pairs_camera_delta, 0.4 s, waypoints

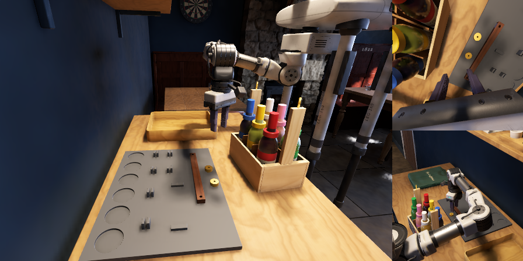R 77 -16 673, -2 91 41, -70 28 -66, 44. Base. Camera 427, 2 -92 -40

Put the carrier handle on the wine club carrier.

position x=-55 y=+71 z=+24 rotation rx=-0.9 ry=+24.2 rz=+11.1 | base forward=+0 left=+0 turn_left=+0.0
